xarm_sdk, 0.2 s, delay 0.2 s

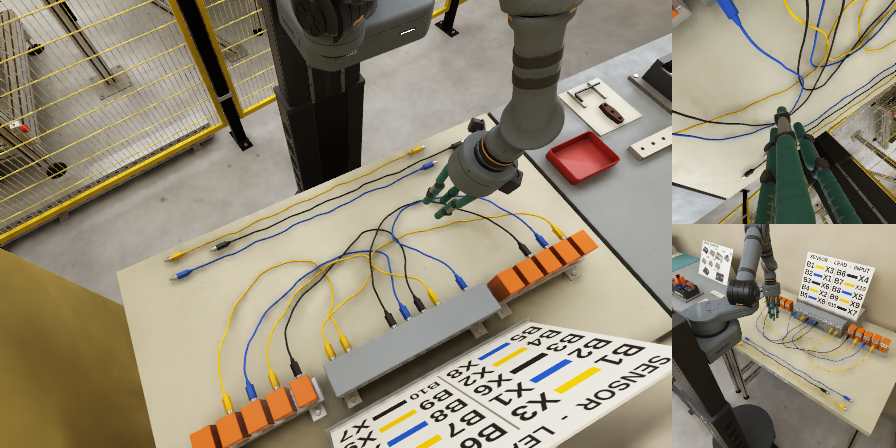R 460 27 984, -19 -17 -97, 20 -97 13, 30. Base. Camera 729 -322 1683, -42 17 -89, 44 90 -4
arm.set_servo_cartesian([459.6, 26.9, 984.4, 172.4, 12.4, 10.0])
arm.set_gripper_position(199)
base.move(0.0, 0.0, 0.0)

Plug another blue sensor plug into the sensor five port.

arm.set_servo_cartesian([401.0, 45.6, 980.8, 172.4, 12.9, 26.7])
base.move(0.0, -0.1, 0.0)
